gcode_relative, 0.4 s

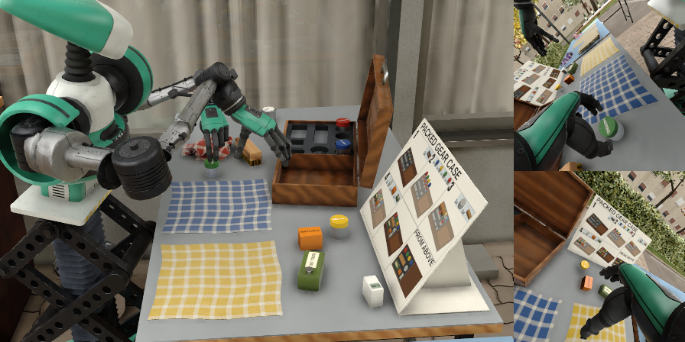R 483 7 1045, 0 0 -100, 100 0 0, 96, tips 15 -12 123, 21 106 124, 4 106 125, -13 107 122, -28 104 102. L 266 310 893, 3 -8 -100, -42 90 -9, 59, tips 15 -10 124, 24 -84 126, 6 -84 126, -10 -41 66, -21 -39 60. Base. Camera 756 -1311 1702, -19 87 -46, 98 20 -3

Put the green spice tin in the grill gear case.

T2 G91 G1 X-1.8 Y-1.2 Z-21.4 A-0.3 B0.5 C0.4 S57.8
T2 M100 (thumb) -0.6 3.2 0.0
T2 M100 (index) 0.8 0.9 0.0
T2 M100 (middle) 0.0 -0.3 -1.0
T2 M100 (ring) -1.0 0.2 0.5
